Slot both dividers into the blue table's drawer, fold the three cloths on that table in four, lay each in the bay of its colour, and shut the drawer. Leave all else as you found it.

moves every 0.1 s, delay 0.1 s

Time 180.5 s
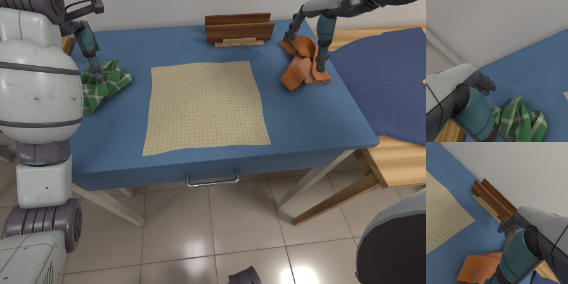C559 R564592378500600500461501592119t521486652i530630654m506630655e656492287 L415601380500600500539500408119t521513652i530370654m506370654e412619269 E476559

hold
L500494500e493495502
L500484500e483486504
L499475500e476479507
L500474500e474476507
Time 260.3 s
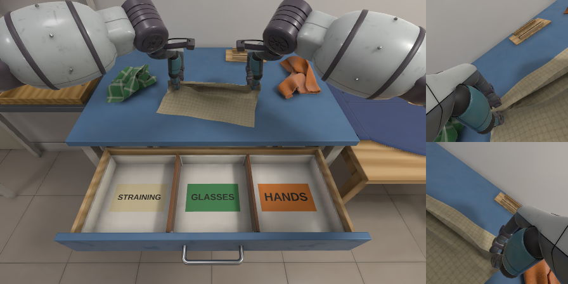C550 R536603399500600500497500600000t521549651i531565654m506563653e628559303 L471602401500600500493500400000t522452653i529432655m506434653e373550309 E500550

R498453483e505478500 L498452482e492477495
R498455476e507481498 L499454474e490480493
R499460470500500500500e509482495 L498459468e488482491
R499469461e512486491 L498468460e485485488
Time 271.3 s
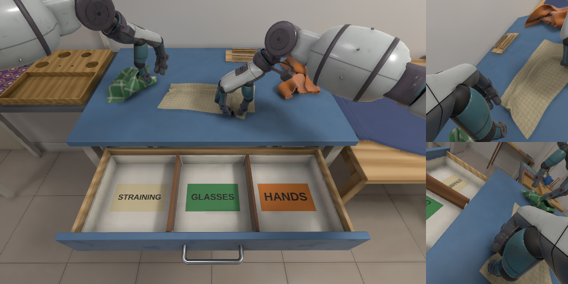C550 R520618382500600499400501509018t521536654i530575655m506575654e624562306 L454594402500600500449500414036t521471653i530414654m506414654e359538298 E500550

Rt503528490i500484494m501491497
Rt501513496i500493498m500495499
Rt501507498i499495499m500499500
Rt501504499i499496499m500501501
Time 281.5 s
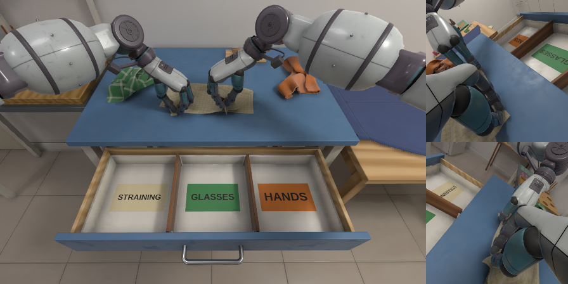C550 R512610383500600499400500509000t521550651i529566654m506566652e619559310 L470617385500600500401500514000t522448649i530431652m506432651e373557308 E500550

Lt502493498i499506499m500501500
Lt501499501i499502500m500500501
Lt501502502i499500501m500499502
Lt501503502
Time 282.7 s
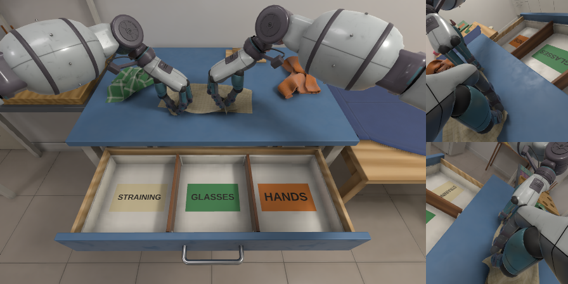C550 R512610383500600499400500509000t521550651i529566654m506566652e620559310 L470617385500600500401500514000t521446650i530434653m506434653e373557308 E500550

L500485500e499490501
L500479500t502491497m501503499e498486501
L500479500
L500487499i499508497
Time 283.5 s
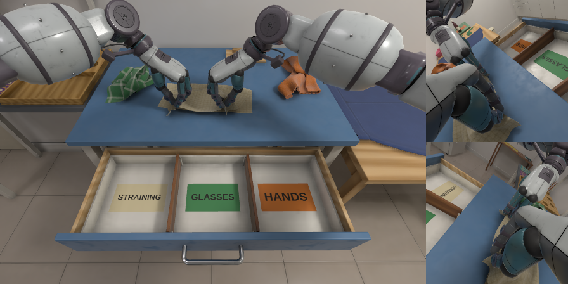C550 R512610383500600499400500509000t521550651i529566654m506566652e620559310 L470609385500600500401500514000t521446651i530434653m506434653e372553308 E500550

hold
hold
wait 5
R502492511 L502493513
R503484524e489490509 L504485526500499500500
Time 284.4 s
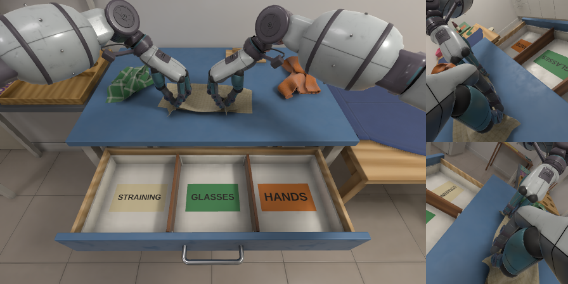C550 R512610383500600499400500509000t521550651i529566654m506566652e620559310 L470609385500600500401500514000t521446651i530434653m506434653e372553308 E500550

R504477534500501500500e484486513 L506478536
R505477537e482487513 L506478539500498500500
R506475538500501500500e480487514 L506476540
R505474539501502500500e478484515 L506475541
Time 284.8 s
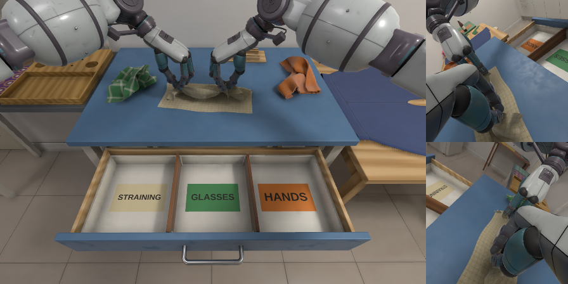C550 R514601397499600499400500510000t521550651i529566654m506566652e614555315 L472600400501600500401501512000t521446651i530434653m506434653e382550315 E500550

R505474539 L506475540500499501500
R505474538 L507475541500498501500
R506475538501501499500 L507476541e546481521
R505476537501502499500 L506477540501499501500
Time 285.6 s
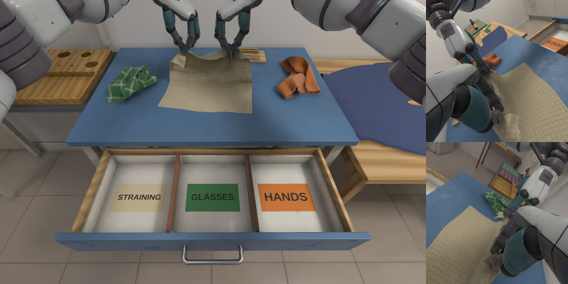C550 R519585423499600500401500513000t521550651i529567654m506566652e593544326 L477584428501600499401501510000t521446651i530434653m506434653e415539331 E500550

R498526472e529514487 L496525474501502500500
R497525471500501500500e527515487 L497525472
R498527471e525518486 L497525472500502500500
R498528472e522517487 L497526473500503500500
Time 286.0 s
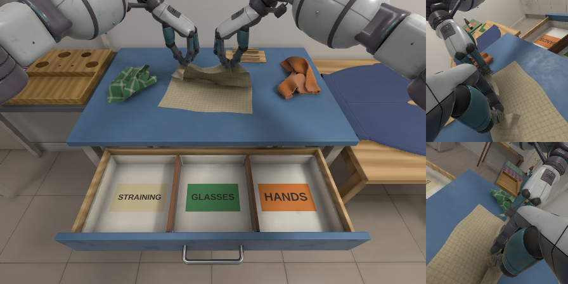C550 R518595412501600501401500514000t521550651i529567654m506566652e603549322 L476594418500600500401500512000t521446651i530434653m506434653e404544327 E500550

R498527473e521514487 L497525474500503499500
R498527472e519513488 L497526473499502499500e476513487
R498525473 L497523473499502499500
R498521474 L497520474
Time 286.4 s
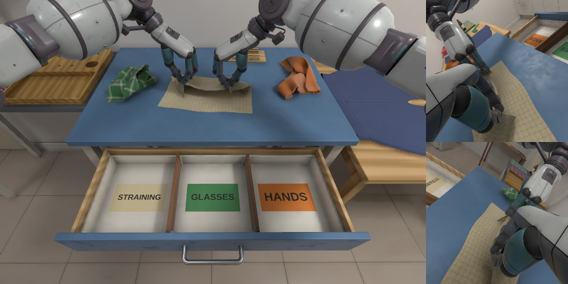C550 R516606401500600500401500514000t521550651i529567654m506566652e611555316 L474604407500600500401500516000t521446651i530434653m506434653e393550321 E500550

R498517475 L497517476
R498512477 L498512478499501500500
R498508479 L498507479
R498506481e510501493 L498505481e485500490
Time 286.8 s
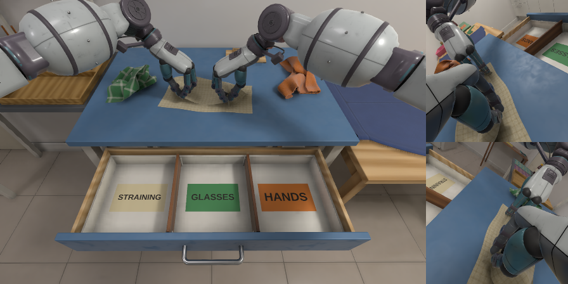C550 R515612391500600500401500514000t521550651i529567654m506566652e617559312 L473611397500600500401500517000t521446651i530434653m506434653e384554316 E500550

R499503488e506500496 L498503488
Re503499498
L500500500
R500500501
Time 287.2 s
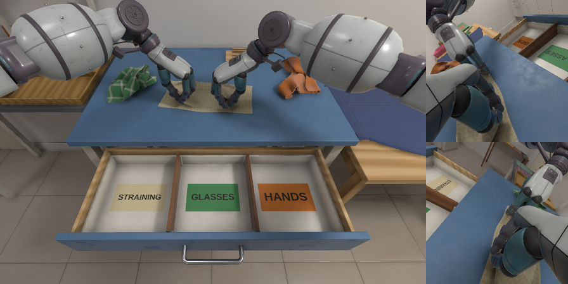C550 R515613387500600500401500514000t521550651i529567654m506566652e620560310 L473611393500600500401500517000t521446651i530434653m506434653e380554314 E500550

hold
hold
R500498500 L500498500
R501493500 L499493501
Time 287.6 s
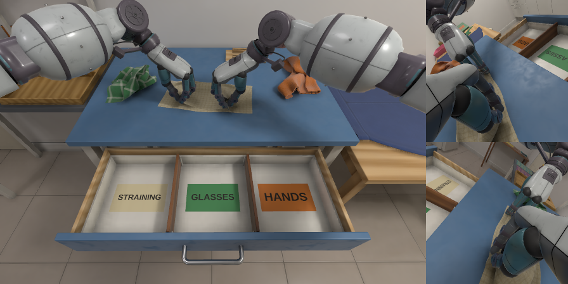C550 R515613387500600500401500514000t521550651i529567654m506566652e620560310 L473611393500600500401500517000t521446651i530434653m506434653e380554314 E500550

R501487500 L499488501
R501489499 L499490501
hold
L500500500
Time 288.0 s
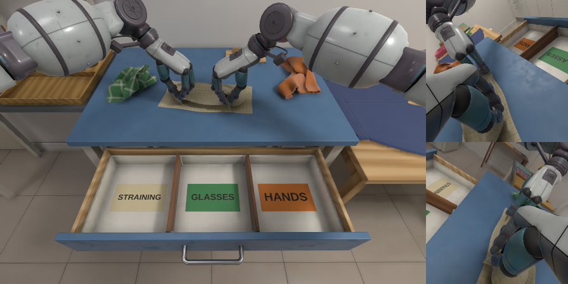C550 R515609387500600500401500514000t521550651i529567654m506566652e620558310 L472608394500600500401500517000t521446651i530434653m506434653e380553314 E500550

L500500500
hold
hold
hold
hold
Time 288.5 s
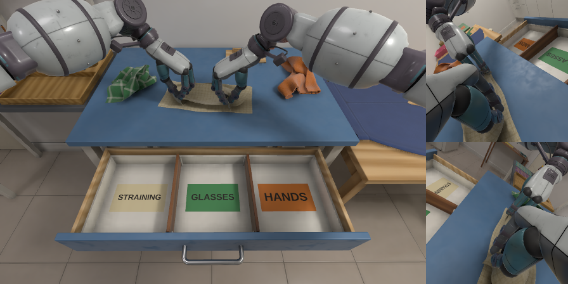C550 R515610386500600500401500514000t521550651i529567654m506566652e620558310 L472608394500600500401500517000t521446651i530434653m506434653e380553314 E500550

hold
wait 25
L501495502502500507500
L502490503503500515500
L503488503503500520500
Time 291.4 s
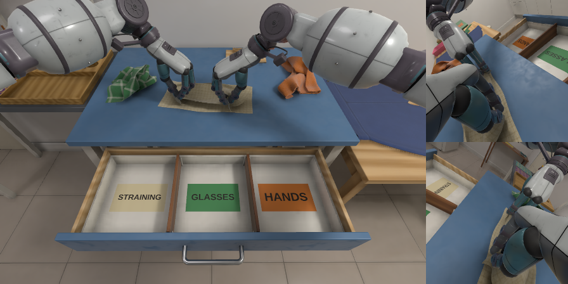C550 R515610386500600500401500514000t521550651i529567654m506566652e621558310 L472607394494600501402494517000t521446651i530434653m506434653e381552314 E500550

L503492502503500520500e519472514
L503496501503500520500e520474513
L502499500503500520500e522477513
R500500500 L503502499503500520500
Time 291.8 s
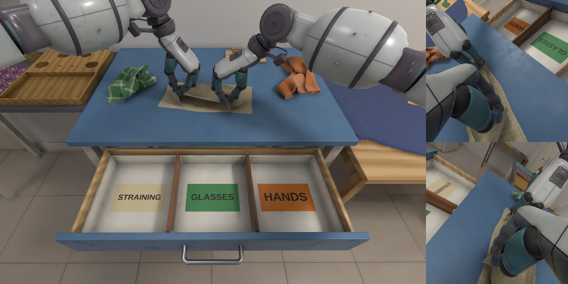C550 R515610386500600500401500514000t521550651i529567654m506566652e620558310 L472604395467594505407466516000t521446651i530434653m506434653e388542320 E500550

L503502499504500518500
L502502499502500512500m500503499
Lt503491497
hold
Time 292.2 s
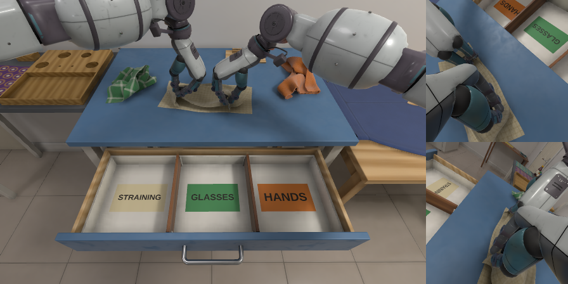C550 R515610387500600500401500514000t521550651i529567654m506566652e620558310 L472605395448585509416447515000t520446651i530434653m506436653e396536324 E500550

Lt503490497
Lm500503499
Li500509497
Lt503490496
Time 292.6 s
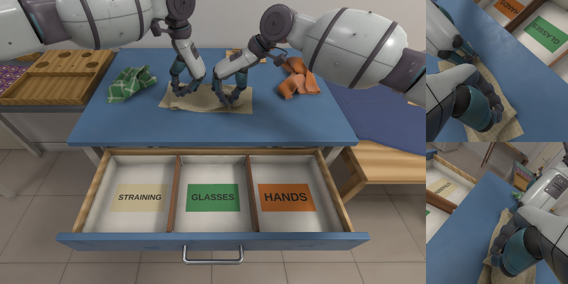C550 R515610387500600500401500514000t521550651i529567654m506566652e620558310 L472605395448585509416447515000t520446651i530433654m506436653e396536324 E500550

Lm500503499
Lt502494498i499507498m500502500
L498501499500499495500t502498499i500502499m500498500
L494502498499498488500t501512501i500490500m500490500
L490503498498497482500t500526502i500481501m500477501e471515485
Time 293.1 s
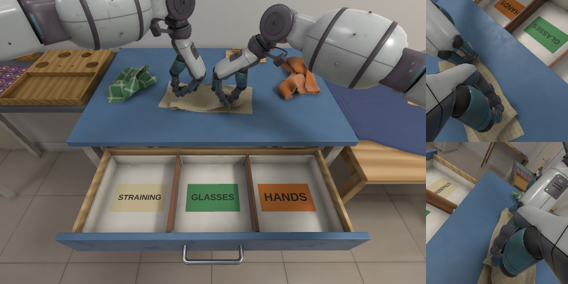C550 R515610386500600500401500514000t521550651i529567654m506566652e620558310 L472605395450586508415449514000t520446651i530434654m506436653e395536323 E500550

L489504498498497480500t500527502i500478501m500482501
L490505497498497480500i500485501m500485501
L490506497498497480500i500493500
L492504498498498485500
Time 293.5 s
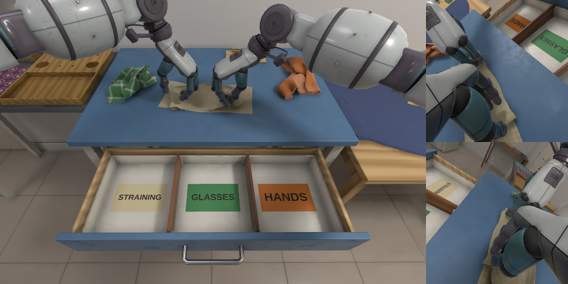C550 R515610386500600500401500514000t521550651i529567654m506566652e621558310 L469607393473596504404473512040t521473653i530411655m506414654e384544317 E500550

Lt501500500
hold
Li500501500
hold
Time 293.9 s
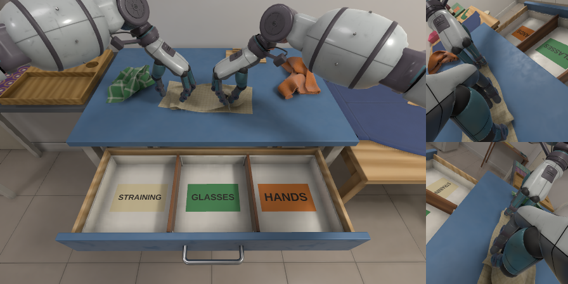C550 R515610386500600500401500514000t521550651i529567654m506566652e621558310 L468608393486599502402486511045t521475653i530409655m506410655e379548313 E500550

hold
L499505499500499496500
L498511499499498490500
L496516499499498489500e489517490
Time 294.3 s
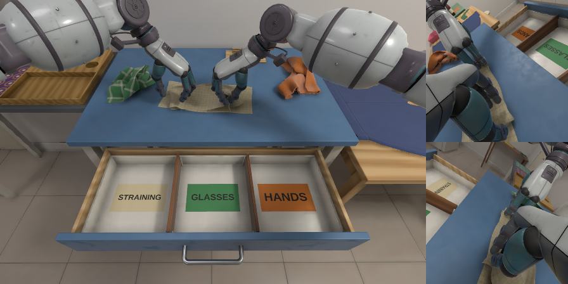C550 R515610386500600500401500514000t521550651i529567654m506566652e620558310 L468608393488599502401488510044t522474653i530410655m506410655e378549313 E500550

L497515500499499491500e492513492
L499513499
L500512500500500498500
L501509500
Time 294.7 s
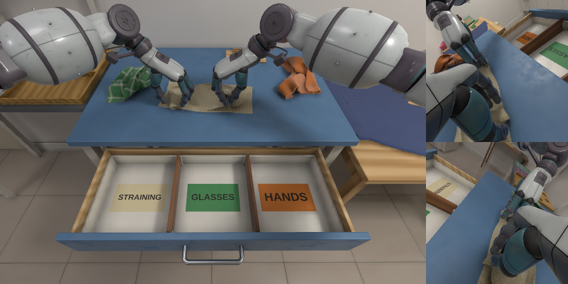C550 R515610386500600500401500514000t521550651i529567654m506566652e621558310 L467614392500600500400500509044t522474653i530410655m506410655e375555310 E500550

hold
hold
hold
hold
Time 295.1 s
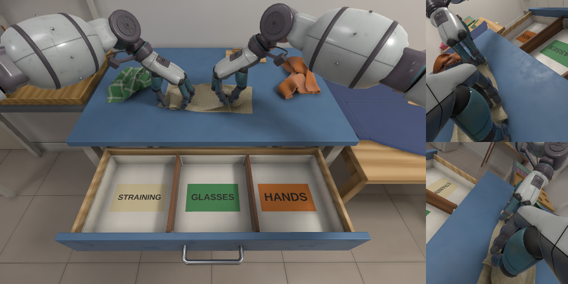C550 R515610386500600500401500514000t521550651i529567654m506566652e621558310 L468616392500600500400500509044t522474653i530410655m506410655e375556310 E500550

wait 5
L502499500500500501500t500503500i500497500m500497500
L504499500500500502500t500506500i500493500m500493500
L506499501500500503500t500507500i500493500m500493500
L505500501500500503500
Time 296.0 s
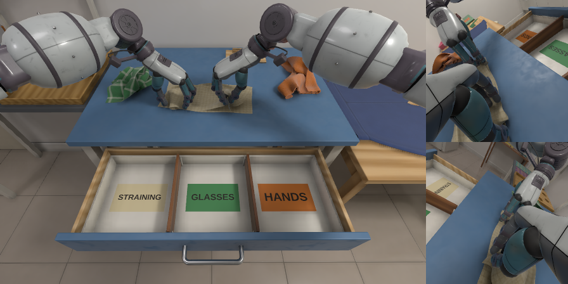C550 R515610386500600500401500514000t521550651i529567654m506566652e621558310 L469616392499600500400499509053t521478653i530405655m506405655e376556310 E500550

hold
L501500500500500501500
L501501500
L501503500
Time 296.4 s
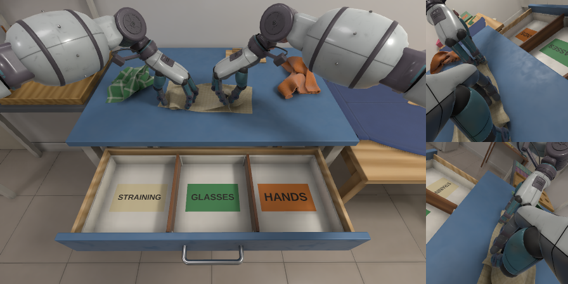C550 R515610386500600500401500514000t521550651i529567654m506566652e620558310 L469616393496600500400496509059t521482653i530403655m506402655e377555311 E500550

hold
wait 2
Lt500498500i499501500
L501501500t500495500i500504500m500504500
L503501500t500494500i500505500m500505500
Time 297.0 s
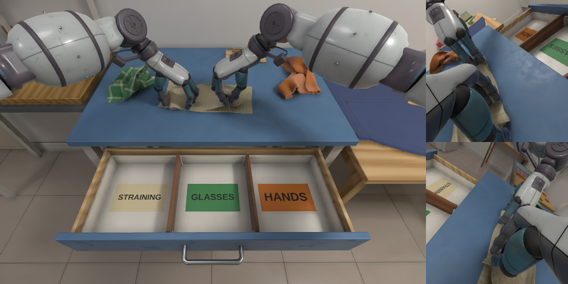C550 R515610386500600500401500514000t521550651i529567654m506566652e620558310 L470617393496600500400496509057t522481653i530403655m506403654e377555311 E500550

L504501500i500506500m500505500
L504501499t500496500i500506500m500505500
L504501499i500506500m500505500
L503501500t500497500i500506500m500505500
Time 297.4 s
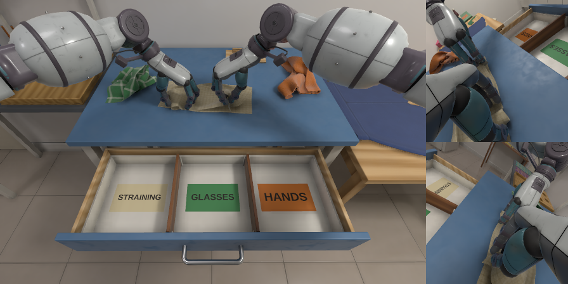C550 R515610386500600500401500514000t521550651i529567654m506566652e620558310 L471617392496600500400496509044t522475653i530411655m506410654e378555312 E500550

L503501500t500497500i500506500m500505500
L503501500t500496500i500506500m500505500
L504501500i500506500m500505500
L504501500t500496500i500506500m500505500
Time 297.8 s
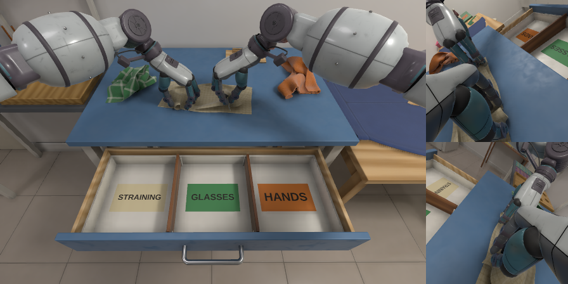C550 R515610386500600500401500514000t521550651i529567654m506566652e620558310 L473617392496600500400496509034t522471653i530418655m506416654e379555312 E500550

L503501500t500496500i500506500m500505500
L503501500t499496500i500506500m500505500
L504501500t499496500i500507500m500505500
L504501500t500495500i500507499m500505500
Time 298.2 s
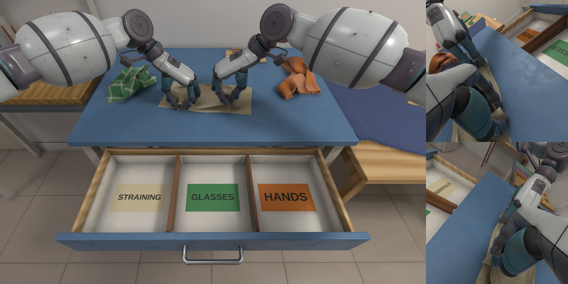C550 R515610386500600500401500514000t521550651i529567654m506566652e620558310 L474617392496600500400496509023t521467653i530425655m506423654e379556313 E500550

L504501500t500495500i500507499m500505500
L504501499t500495500i500506500m500505500
L504501499t500495500i500505500m500505500
L503501500t500495500i500505500m500505500
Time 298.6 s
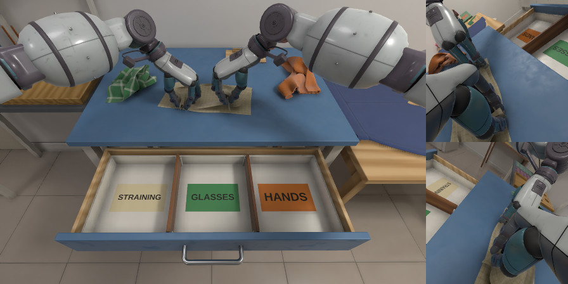C550 R515610386500600500401500514000t521550651i529567654m506566652e620558310 L476617392496600500400496508009t521461653i530433655m506429654e380556313 E500550

L502501500t500495500i500506499m500505500
Lt500495500m500505500
Lt500494500m500505500
Lt500498499m500505500
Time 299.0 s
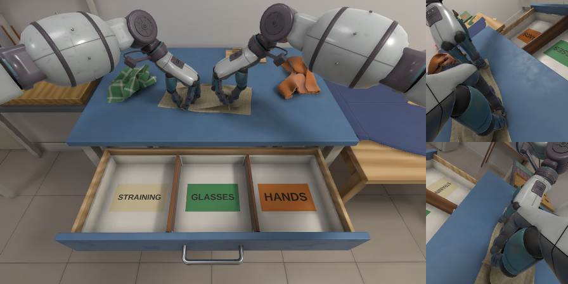C550 R515610386500600500401500514000t521551651i529567654m506566652e620558310 L477617392496600500400496509001t521458654i530437655m506435655e381556314 E500550

Lt501491497i500506498m500502499
Lt501483495i499511496m500504497
Lt502478493i499514494m501505496
Lm501505497
hold
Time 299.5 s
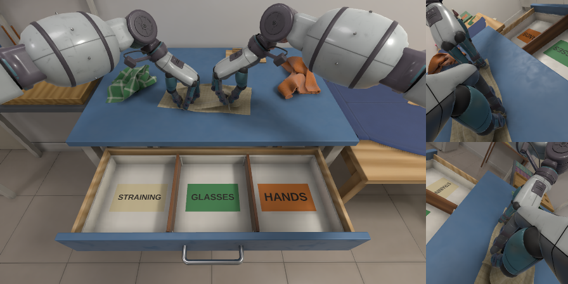C550 R515610386500600500401500514000t521551651i529567654m506566652e620558310 L476617392496600500400496509000t521456653i531437655m506438654e381556314 E500550

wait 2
L500494502500501499500e499494500
L500487503500501498500
L499483504500501498500
L499483503500502498500
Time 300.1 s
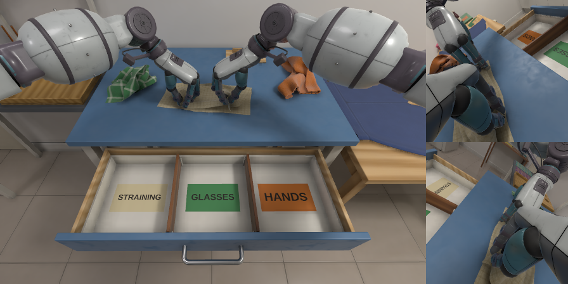C550 R515610386500600500401500514000t521551651i529567654m506566652e620558310 L476614392497600501400497509000t521455653i531438655m506438653e381554314 E500550

L499482504500502498500
L500484504500502498500
L500490502
L500496501
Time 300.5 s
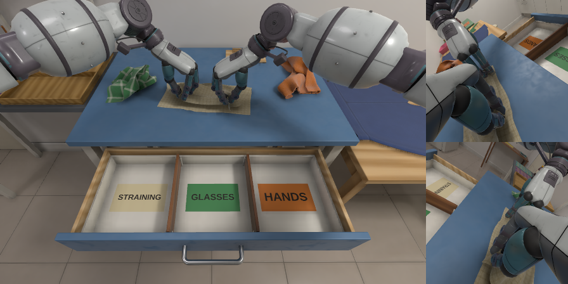C550 R515609386500600500401500514000t521551651i529567654m506566652e620558310 L476607394500600501401500512000t521455653i531438655m506438653e381553314 E500550

hold
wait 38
Lt502484495i498511496m500503499
L497501501t502487496i498509496m500502499
L493501501t501489497i499508497
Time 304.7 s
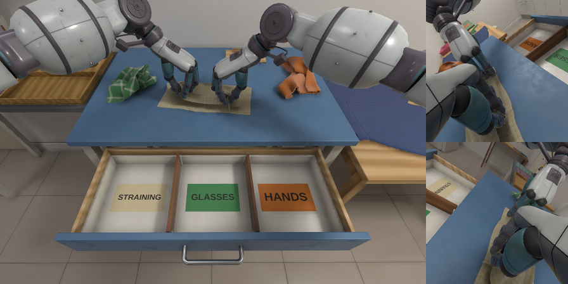C550 R515610386500600500401500514000t521551651i529567654m506566652e620558310 L476606394500600500401500512000t521455653i531437655m506438654e381552314 E500550

L491502501t502491498i499507498m500501500
L491501501t502492498
L491502502t501493498i499506498
L491501502e497496499
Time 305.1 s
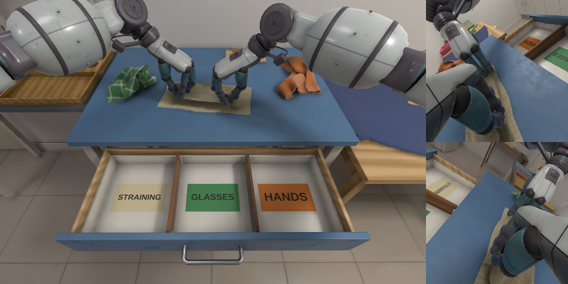C550 R515610386500600500401500514000t521551651i529567654m506566653e621558310 L473607395500600501401500512000t520456654i530438655m506437654e380553313 E500550

L491502502i500505498
L491501502t502493498
L491502501
Rm500497499 L491501501i500504499m500502499
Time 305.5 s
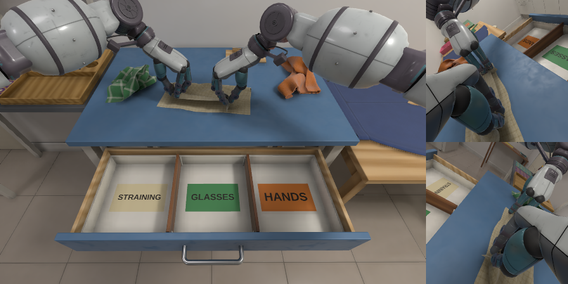C550 R515609386500600500401500514000t520551651i529567654m506567653e620558310 L470608395500600501401500512000t520456654i530438654m506437655e379552313 E500550

hold
hold
L501500500t501493499
Rt503511497
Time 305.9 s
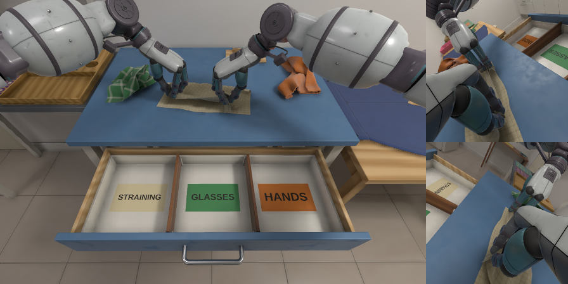C550 R515609386500600500401500514000t520551651i529567654m506564652e621558310 L468608396500600500401500512000t520456654i530438655m506437654e378552312 E500550

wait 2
Ri500490496m500499500
Rt503511496i500489496
hold
Rm500499500
R498500501 L498501501
R492500503 L491502503
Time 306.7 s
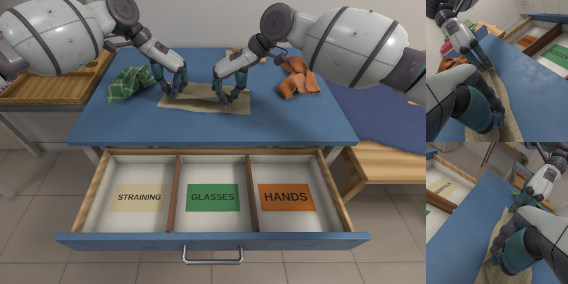C550 R515609386500600500401500514000t520552651i530567654m506564652e620558310 L468608396500600500401500512000t520456654i530438655m506437655e378552312 E500550

R486500504m500499499 L485504504
R482500505 L482505505
R483501505 L483506505
R488501503m500499500e491498506 L487509503
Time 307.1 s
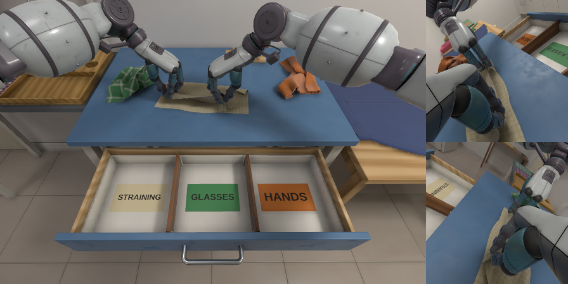C550 R511609388500600500401500514000t520552651i530567654m506563652e617559312 L463609397500600500401500512000t520456654i530438655m506437655e377553311 E500550

R493502501e495498503 L491512500
R496502500e498499501 L494514498
L496512498
R499502500i499489496 L497508499
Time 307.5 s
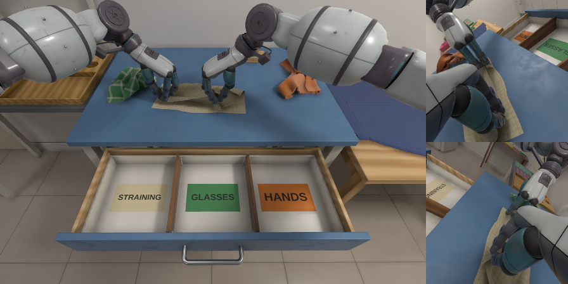C550 R507611389500600500401500514000t520552651i530567654m506563652e614558314 L459614398501600500401501512000t520456654i530438655m506437655e376556310 E500550

hold
hold
hold
hold
hold
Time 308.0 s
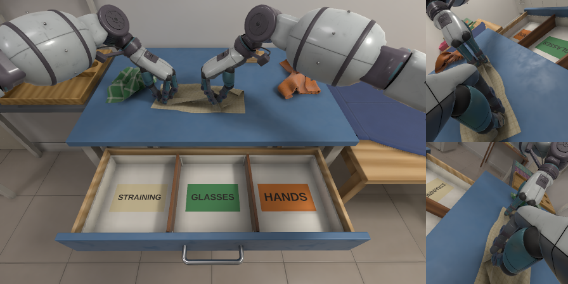C550 R506611389500600500401500514000t520552651i530567654m506563652e614559314 L458616398500600500401500512000t520456654i530438655m506437655e375556310 E500550

Lt501498499i500498500m500496500
Lt501506499i500487501m499487500
Lt501511499i500486499m500486499
Lt501511500i500481499m500485500
Li500487499
